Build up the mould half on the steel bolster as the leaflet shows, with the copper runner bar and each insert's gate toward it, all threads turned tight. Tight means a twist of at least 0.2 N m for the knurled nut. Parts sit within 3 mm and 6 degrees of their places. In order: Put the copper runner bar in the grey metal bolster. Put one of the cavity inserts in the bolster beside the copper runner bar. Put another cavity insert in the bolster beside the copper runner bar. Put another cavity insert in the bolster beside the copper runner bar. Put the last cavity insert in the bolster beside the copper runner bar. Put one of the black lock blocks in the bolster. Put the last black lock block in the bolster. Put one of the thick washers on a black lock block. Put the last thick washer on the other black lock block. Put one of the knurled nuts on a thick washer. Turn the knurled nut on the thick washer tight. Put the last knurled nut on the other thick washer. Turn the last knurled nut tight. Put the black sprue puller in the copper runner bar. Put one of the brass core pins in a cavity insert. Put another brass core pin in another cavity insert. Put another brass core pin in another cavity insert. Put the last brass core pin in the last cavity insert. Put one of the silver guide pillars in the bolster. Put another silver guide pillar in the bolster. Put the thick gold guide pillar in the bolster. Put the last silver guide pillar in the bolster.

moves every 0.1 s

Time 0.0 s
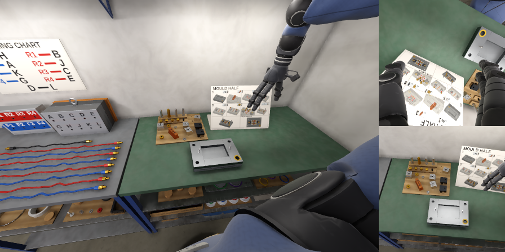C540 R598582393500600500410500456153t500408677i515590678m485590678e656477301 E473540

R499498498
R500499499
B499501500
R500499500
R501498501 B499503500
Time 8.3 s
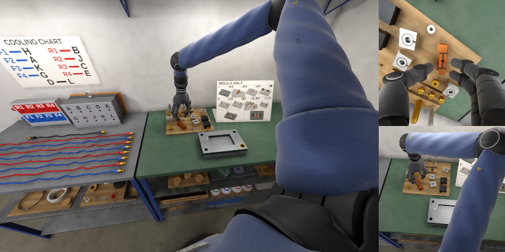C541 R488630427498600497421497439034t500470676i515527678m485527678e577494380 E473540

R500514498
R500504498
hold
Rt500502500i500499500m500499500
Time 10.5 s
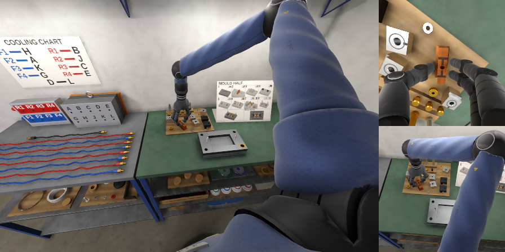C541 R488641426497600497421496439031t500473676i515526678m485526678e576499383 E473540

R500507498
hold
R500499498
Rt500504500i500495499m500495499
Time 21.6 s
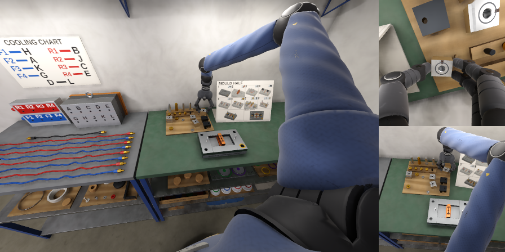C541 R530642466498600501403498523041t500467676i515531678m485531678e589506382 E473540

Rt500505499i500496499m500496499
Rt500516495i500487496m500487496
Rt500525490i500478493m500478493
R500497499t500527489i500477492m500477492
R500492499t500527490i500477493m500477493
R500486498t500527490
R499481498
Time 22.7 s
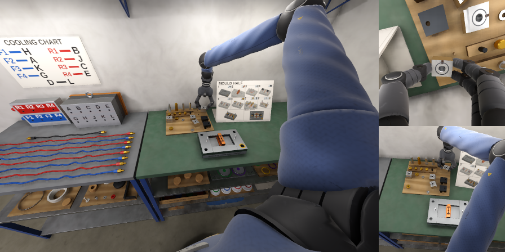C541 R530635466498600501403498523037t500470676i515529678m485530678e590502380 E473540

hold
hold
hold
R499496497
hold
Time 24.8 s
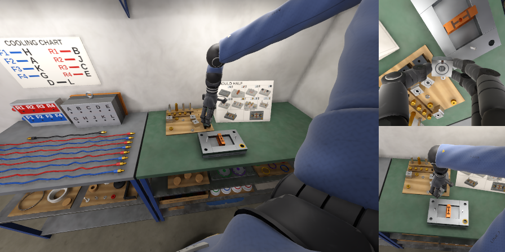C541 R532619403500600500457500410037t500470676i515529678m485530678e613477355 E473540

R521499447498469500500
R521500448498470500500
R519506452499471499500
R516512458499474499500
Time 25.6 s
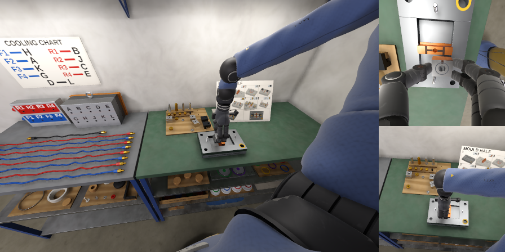C541 R542628378501600498512498401037t500470676i515529678m485530678e626481347 E473540

hold
hold
R499500497
R498504498
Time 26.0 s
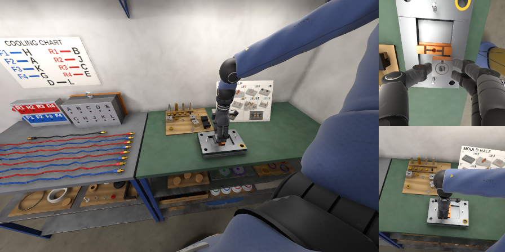C540 R542628378501600498511498401037t500470676i515529678m485530678e626481348 E473540

R498507498
R499509499500501501500
R499510498
R500509498500500500500
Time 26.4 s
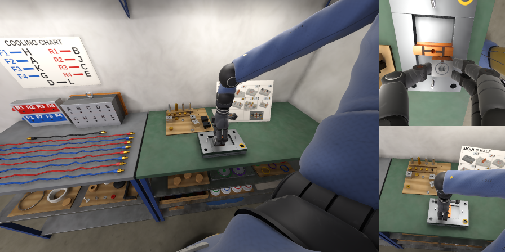C541 R541633378500600497510497401037t500470676i515529678m485530678e625483350 E473540

R499504498
hold
R499497499
hold
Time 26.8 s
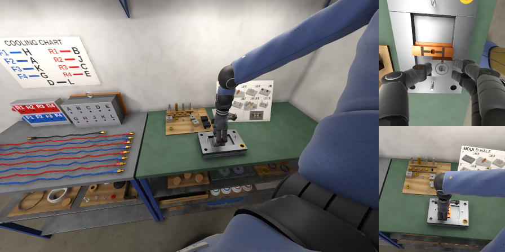C541 R541634377501600497511497401037t500470676i515529678m485530678e624484351 E473540

hold
hold
R499498499
R499498500
hold
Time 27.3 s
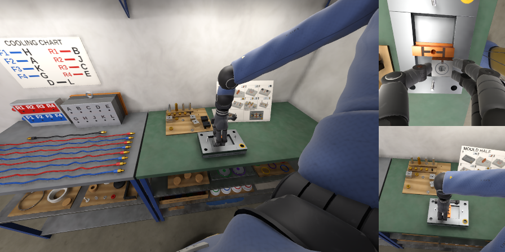C541 R541635378501600497511497401037t500470676i515529678m485530678e624484352 E473540

hold
hold
R500502498
R500506498
R501506497
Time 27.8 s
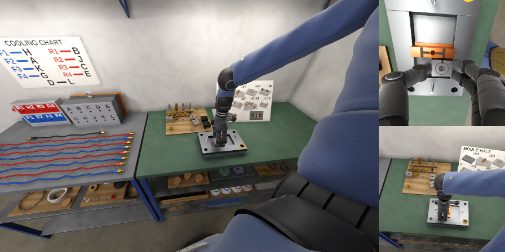C541 R541637378501600497511497401037t500470676i515529678m485530678e624485353 E473540

R502502497
R502499496
hold
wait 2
R500500499t500514496i500488497m500488497
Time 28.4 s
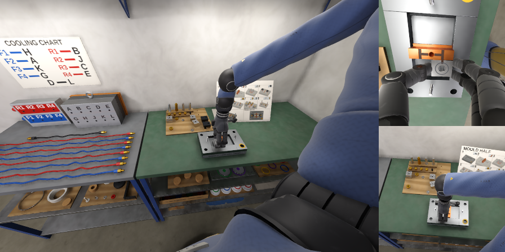C541 R542638377501600497511497401037t500470676i515529678m485529678e625486353 E473540

Rt500499500i500499500m500499500
Rt500499500i500501500m500501500
Rt500498500i500503500m500503500
Rt500498499i500505500m500505500
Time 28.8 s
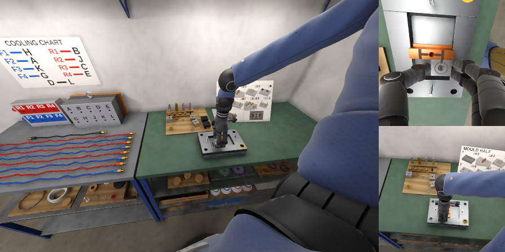C540 R542638377501600497511497401041t500466676i515529678m485530678e625486353 E473540

Rt500496499i500507500m500507500
Rt500496500i500507501m500507501
Ri500507501m500507501
Rt500499501i500506501
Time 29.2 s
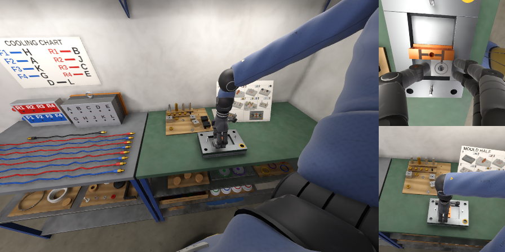C541 R542638377501600497511497401051t500462676i515535678m485535678e625486353 E473540

Rm500505501
hold
hold
R500490498
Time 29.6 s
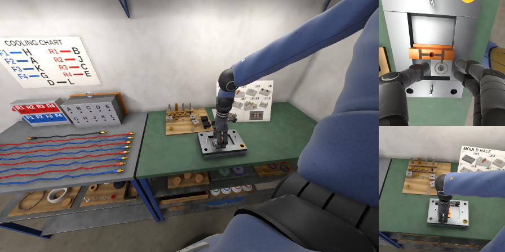C541 R542638377501600497511497401054t500462677i515538678m485538678e625486353 E473540

R499480499501499500500
R494474508501492500500i500498500m500499500
R488475519500484500500t500502500i500496500m500495500
R481482533500477499500t500504499i500497499m500496499
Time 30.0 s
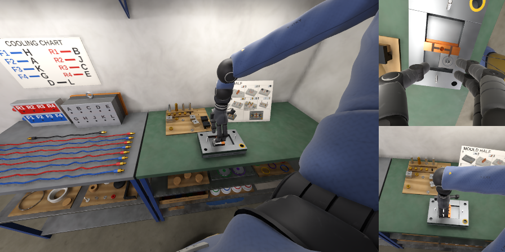C540 R539628383501600498526497404052t500463677i515538678m485538679e623480350 E473540

R476489542500472499500t500513497i500490498m500490498
R474495547500470499500t500504499i500497499m500496499e462495521
R474497548501469499500t500510498i500491499m500491499e471509525
R475498547501469500500t500494502i500502501m500502501e478520528
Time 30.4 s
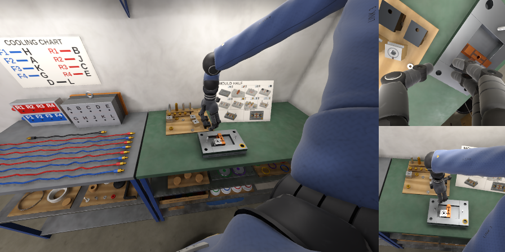C541 R529626403504600498565496424036t500472675i515531677m485530677e607478358 E473540

R476498547500469500500e478522528
R475499548500469499500e475522527
R473499548501469499500e468517525
R473499547501470499500e468517524
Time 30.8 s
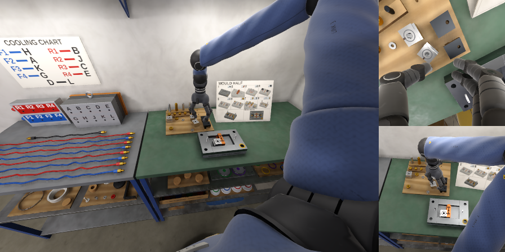C541 R518626424506600499592494461046t500465677i515534678m485534678e595485369 E473540

R475499546500470499500e463513521
R476505545500470499500e463518521
R478510541500472499500e465521521
R486515527500480499500e475520517
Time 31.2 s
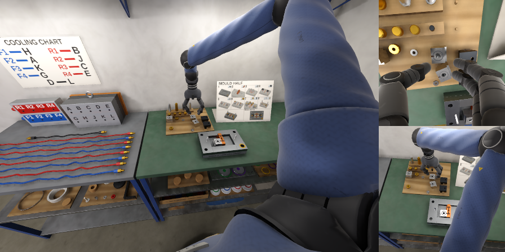C541 R509630443508600499600492502046t500465677i515534678m485534678e580491378 E473540

R493516513501489500500
R498510502
R500502498501499500500
hold
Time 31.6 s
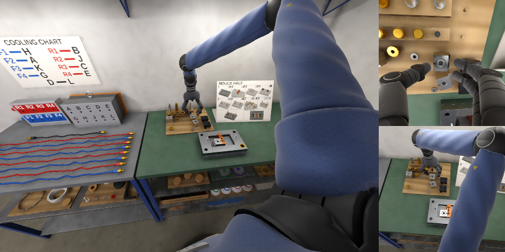C541 R508634444508600500599492508046t500465677i515534678m485534678e576494380 E473540

hold
R499505499
R499512498500500501500
R500515497
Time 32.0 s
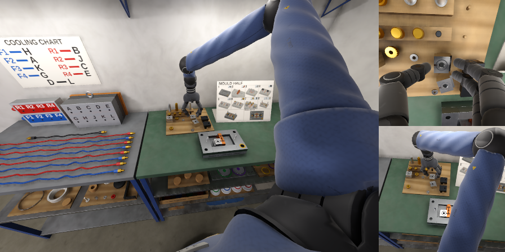C541 R508636444508600500599492508046t500465677i515534678m485534678e576496381 E473540

R500512498
R500509498
R499508498
hold
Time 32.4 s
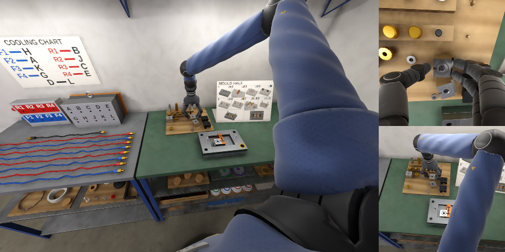C541 R508642444507600500599493508047t500465677i515534678m485534678e575498382 E473540

hold
R500498499
Rt500505500i500495500
hold
Rt500505500i500495500
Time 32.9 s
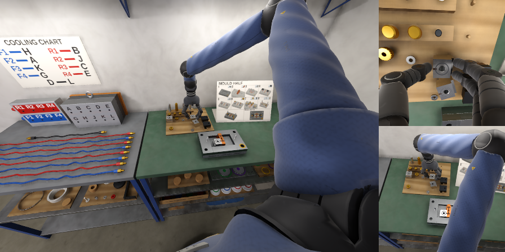C541 R508642444507600500599493508043t500468677i515532678m485534678e575498383 E473540

Rt500505500i500501500
Rt500501500i500499500
Rt500510497i500491498m500491498
Rt500520493i500481495m500483496
Rt500528488i500475492m500477493
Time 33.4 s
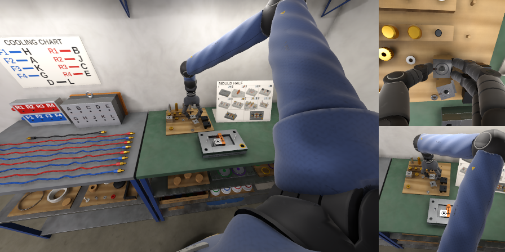C541 R508642444507600500599493508037t500472676i515531678m485532678e575498383 E473540

R499495499
R499491498t500528488i500475492m500479494
R500488499i500479494m500480494
R500481499i500479493
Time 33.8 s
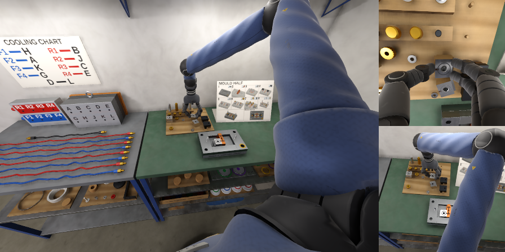C541 R508640444507600500599493508030t500476675i515528677m485528677e575497382 E473540

R499483498
R499489498
hold
hold
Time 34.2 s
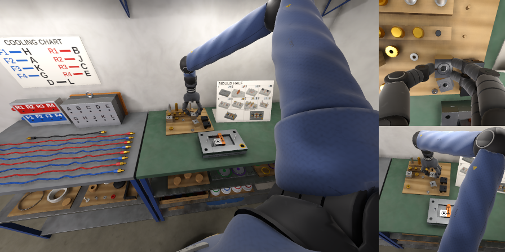C541 R508636444507600500599493508031t500475675i515528677m485529677e576495381 E473540

hold
R499487496e503499499
R498476490e506494496
R495472476
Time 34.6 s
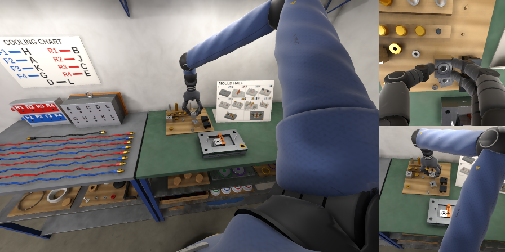C541 R508631441507600500599493508032t500475675i515529678m485529678e578493379 E473540

R492474461
R490484451
R489494446
R489503444e508501498
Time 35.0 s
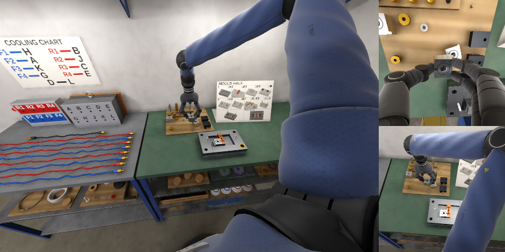C541 R504626424507600501599493508032t500475675i515529678m485529678e582487375 E473540

R489506445
R490511446
R489513447
R490518449e495509507
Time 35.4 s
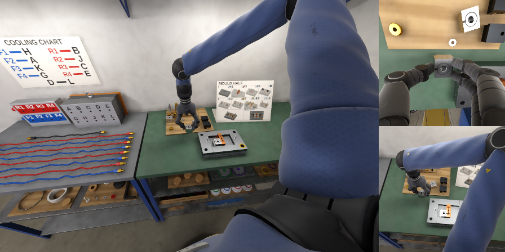C541 R499631402507600501599493508032t500475675i515529678m485529678e583487375 E473540

R491522454e493514510
R494522469
R497520483
R499512494
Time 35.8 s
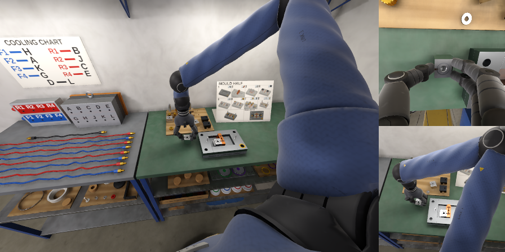C541 R497641389507600501599493508032t500475675i515529678m485529678e579492379 E473540

R499506497
R499502499
R499503499t500520493i500483495m500484495
Rt500507498i500494499m500494499
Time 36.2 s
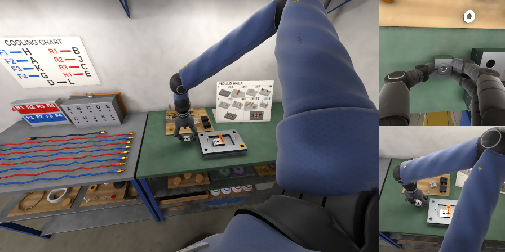C541 R496644389507600500599493508032t500474676i515529677m485529677e578493380 E473540

R500502499t500499500i500501500m500501500
Rt500498499i500502500m500502500
Rt500498499i500504500m500504500
Rt500498499i500505500m500505500
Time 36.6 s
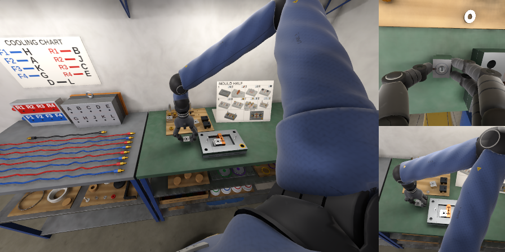C541 R497644389508600500599492508039t500470676i515531677m485532677e578493380 E473540

Ri500505501
Rt500499500
Ri500500501m500499500
Ri500499500
hold
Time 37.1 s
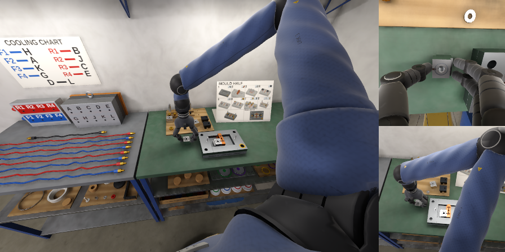C541 R497645388507600500599493508043t500468676i515534678m485534677e578494380 E473540

hold
R500490499
R500481499501503500500t500494500i500503499m500504500
R499481498501512501500t500492501i500503500
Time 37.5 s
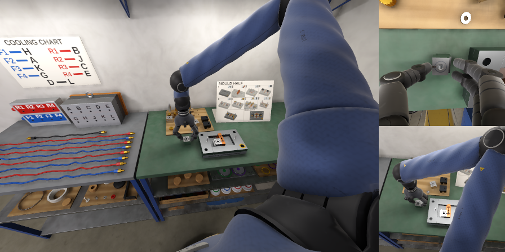C541 R497640388507600501600493504046t500466676i515535678m485534677e579491378 E473540

R499487498500522501500i500503500m500504501e512504499
R500490500499529500500t500497501e512508501
R500491500499532500500i500501500e511507501
R499491499500533500500e510506501
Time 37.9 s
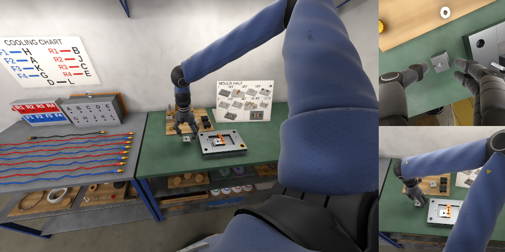C541 R497636388505600497593494463054t500461677i515537678m485537678e584492378 E473540

R499491498500533500500e510505500
R500491498499533500500e511507500
R500491499499532499500e510507501
R500493500499528499500
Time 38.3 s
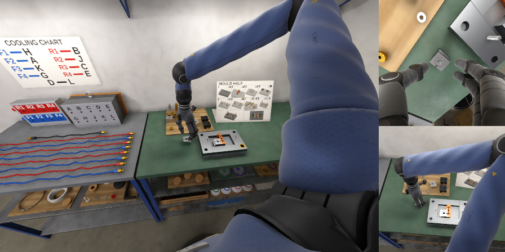C541 R497633389504600494565493424054t500461677i515537678m485537678e588494378 E473540

R499495499499524499500
R499498499499522499500
R499501499500523499500
R500504499499526499500e507514504
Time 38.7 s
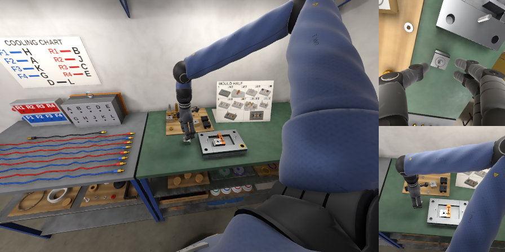C541 R496633389502600492535492407054t500461677i515537678m485537678e590496378 E473540

R500506499499527499500e507516505
R500508499499521499500e504514505
R499508498500512499500
R499505498500505500500
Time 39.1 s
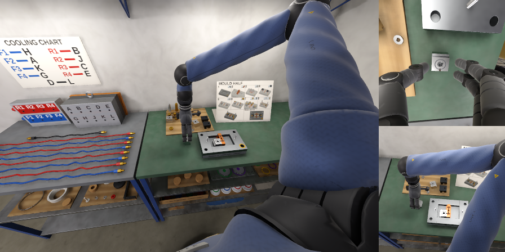C541 R496637388502600490509490401054t500461677i515537678m485537678e591500379 E473540

hold
hold
hold
hold
